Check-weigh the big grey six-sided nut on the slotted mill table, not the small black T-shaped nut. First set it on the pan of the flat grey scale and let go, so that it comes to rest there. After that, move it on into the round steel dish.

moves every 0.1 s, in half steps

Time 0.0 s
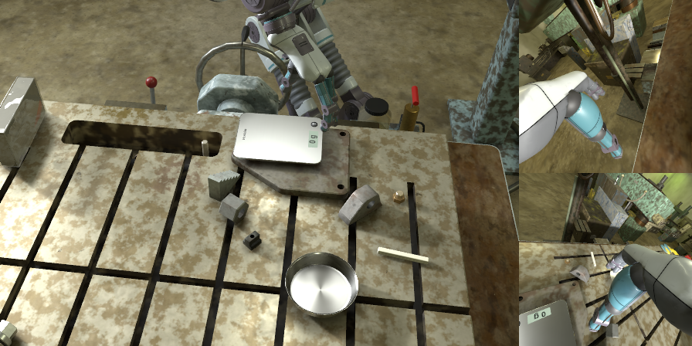C547 R524703488501600500561500421119t521486652i530630654m506630655e429656591 L675700520500600500440500580119t522514652i530370654m506370654e709689637

hold
R492506496t500503501i500497501m500496500
R480514488500496500500t500507501i500493501m500493500
R461526478500492500500t500510501i500490501m500490500
R442536468500488500500t500511500i500490500m500489500 L499500498
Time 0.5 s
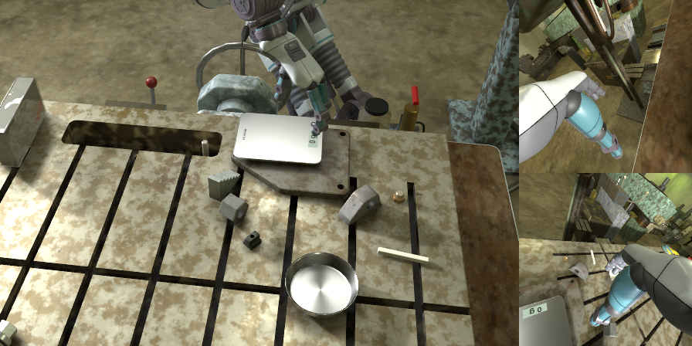C547 R519707485501600500564500423105t522495653i530620655m506621654e428660591 L675700520500600500440500580119t522514652i530370654m506370654e709689637

R427546460500484500500t500510500i500490500m500489500
R417552455500480500500t500510500i500490500m500489500e481554490
R416558453501478502500t500510500i500490500m500490500
R416560453500476503500t500506500i500490500m500490500
R420564455498476501500t500505500i500496500m500495500
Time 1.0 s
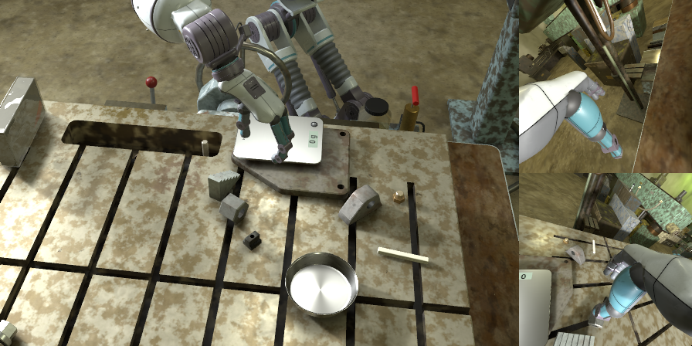C547 R499721474501600500577500436075t522509653i530604655m506605654e423674588 L675700520500600500440500580119t522514652i530370654m506370654e709689637

R420568458498478501500t500504500i500497500m500496500
R429572463501482502500t500504500
R442572468501488502500t500504500i500497500m500498500
R461566478501494502500t501514499i500490499m500494499
R477552488t500502500i500499500m500499500
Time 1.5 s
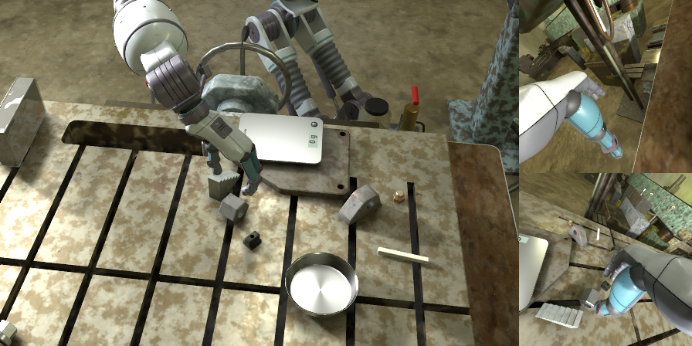C547 R485737466501600500584499446063t522516653i530599655m506601654e422684583 L675700520500600500440500580119t522514652i530370654m506370654e709689637

R492532496t500497500i500503500m500501500
R497514500498500501500
Rm500502500
hold
hold
R502514499
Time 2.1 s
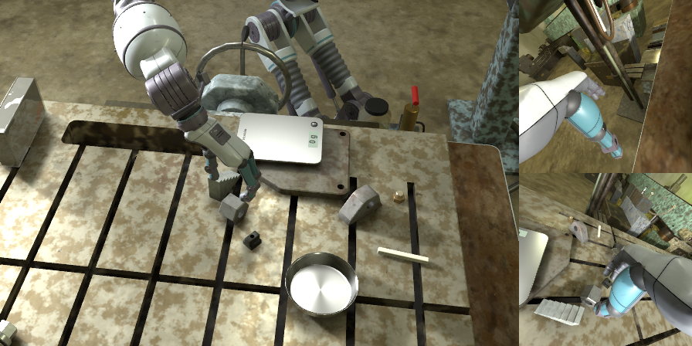C547 R483741466500600500584500446068t522514653i530602655m506602654e422685583 L675700520500600500440500580119t522514652i530370654m506370654e709689637

R502530496500502500500
R503550495
R503560495500504500500
R503568497
R500564500t500503500i500498500m500498500
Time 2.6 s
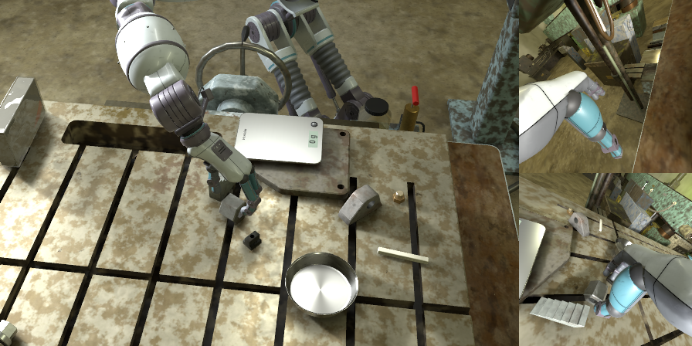C547 R484753465500600500583500444068t522514653i530602655m506602654e422686582 L675700520500600500440500580119t522514652i530370654m506370654e709689637

R500554500t500505500i500495500m500495500
R499538498i500498500m500499500
R500522500t501516498i500491499m500496499
Rt500501500i500498500m500498500
Rt500509499i500492499m500495499
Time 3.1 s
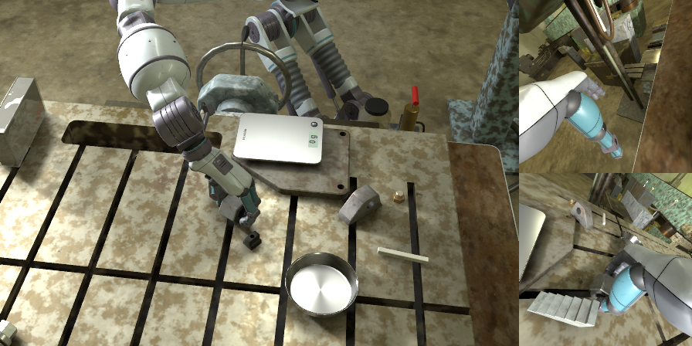C547 R484762465500600500583500444050t522525652i530594654m506598654e422688581 L675700520500600500440500580119t522514652i530370654m506370654e709689637

Rt499493501i500503501m500500501
hold
R499502498t499499501i500498501m500498501
R500504500t500507500i500492500m500494500
R500506500t500511500i500488499m500490500
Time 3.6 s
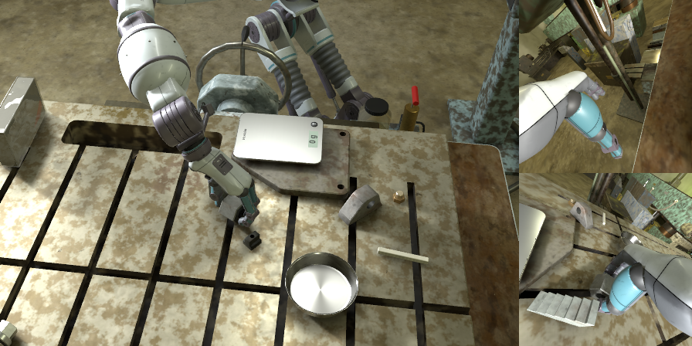C547 R484762465500600500583500444053t521522653i530594655m506595655e422688581 L675700520500600500440500580119t522514652i530370654m506370654e709689637

Rt500512500i500489500m500489500
Rt500511500i500497500m500489500
Rt500504499i500495499m500498499
Rt501517495i500487496m500495497
Rt503531489i500479493m500490495
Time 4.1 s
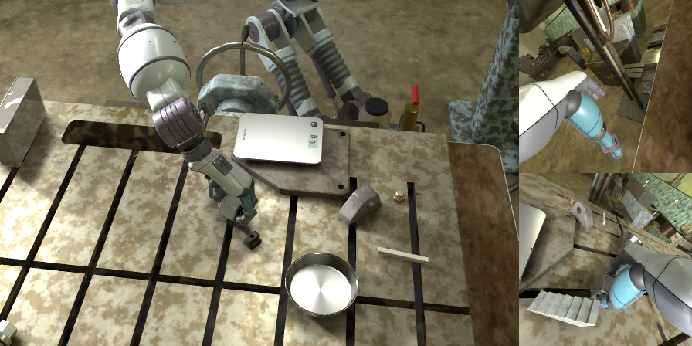C547 R484762465500600500583500444034t522531653i530583654m506587655e422688581 L675700520500600500440500580119t522514652i530370654m506370654e709689637

Rt503535488i500478493m500488496
Rt503533489m500484495
Rt502530490i500481494
Rm501483494
hold
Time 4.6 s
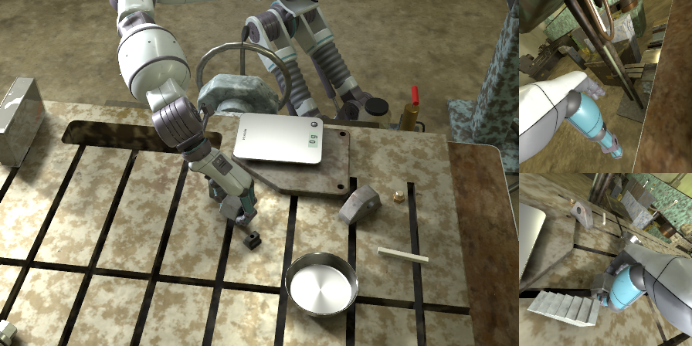C547 R484762465500600500583500444027t522536652i529580654m506588655e422688581 L675700520500600500440500580119t522514652i530370654m506370654e709689637

R500498500
R502486499
R502466499
R501436502
R502412509
